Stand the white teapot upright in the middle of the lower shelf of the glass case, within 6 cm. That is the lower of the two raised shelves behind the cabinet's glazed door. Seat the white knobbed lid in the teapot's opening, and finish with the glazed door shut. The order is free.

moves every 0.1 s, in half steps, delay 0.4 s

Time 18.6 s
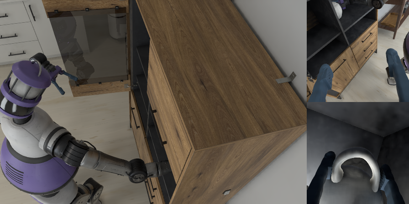C555 R584831444517503598508600496081e496823374 L400798485577547458454497411100e307834498

R495496497
R490496492501500504500e493498471
R477496483501504504500
R461498472501506504500
R445498466503506503500
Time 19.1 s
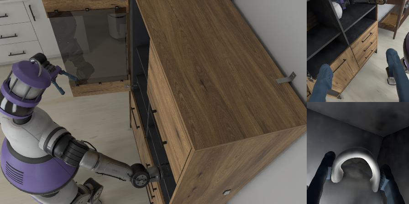C555 R584831444517503598508600496081e498819367 L400798485577547458454497411100e307834498

R431496459503508503500
R420496457503510503500
R409494456503512503500
R403494457503514503500
R400494460503514503500
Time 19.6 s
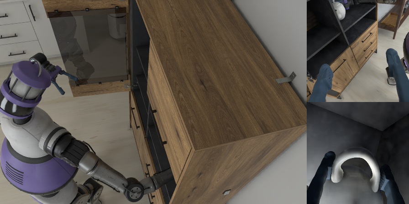C555 R574831438523503597507600495081e491823351 L400798485577547458454497411100e307834498

R398496467503514503500
R393496474502516501500
R395496484502516501500
R400494493503514503500
R410496503503510503500
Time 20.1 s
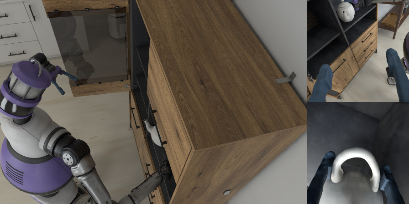C555 R549831425537504593506600493081e469827325 L400798485577547458454497412100e307834498

R426496507503510503500
R441498512503508503500
R452498515503506503500
R454498521503508503500
R448498531503512503500
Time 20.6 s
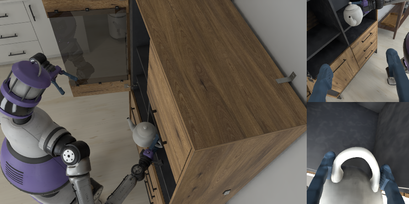C555 R523831422551504586506600492081e447823311 L400798485577547458454497411100e307834498

R444496542505516503500
R447496554505518503500
R451496563503520503500
R461496569503522503500
R471496577503526505500
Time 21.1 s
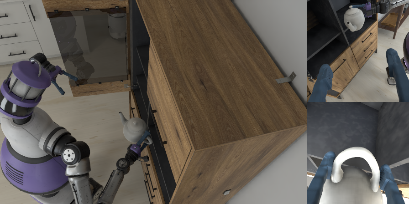C555 R509831428560504580505600492081e445821309 L400798485577547458454497411100e307834498

R480496587503528505500
R490494595505528503500
R503492598505530503500
R517490599505530503500
R531490597507530503500
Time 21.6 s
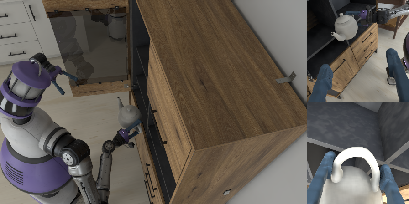C555 R498831447577504563503599490081e450840329 L400798485577547458454497411100e307834498

R546494592507530503500
R562494586504528501500
R575496575504524501500
R587498564505520503500
R593500554504518501500
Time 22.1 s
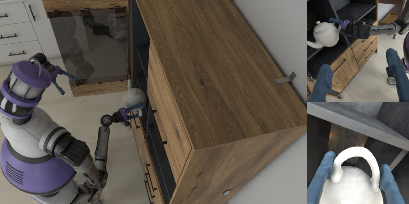C555 R502830474593504537499600490081e442857374 L400798485577547458454497411100e307834498

R597500545506514501500
R593502535506510501500
R585502527505508503500
R573506520505506503500
R561510514506504501500
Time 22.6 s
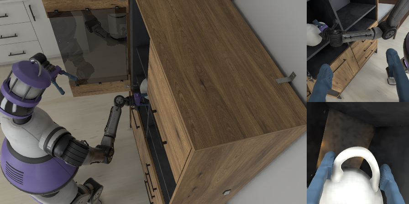C555 R524830493599504516497599490081e448849407 L400798485577547458454497411100e307834498

R547514509506504501500
R532514503
R518512500
R510514498
R503512497
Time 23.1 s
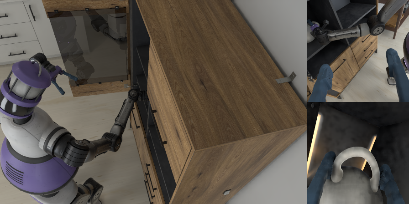C555 R543833500600505508496599490081e458838420 L400798485577547458454497411100e307834498

R501510498506500499500
R501506498505502497500
R500502500
hold
hold
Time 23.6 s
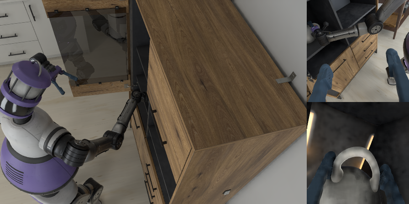C555 R546837501600505508496599491081e460836422 L400798485577547458454497411100e307834498

R500502498500500498510 L483512516499500504495
R496502499500500498508 L463526535498500509486
R483500498 L445538554499500513500
R467498498502500501500 L436546567498500517488
R452498497 L430552576496500519500e443486493
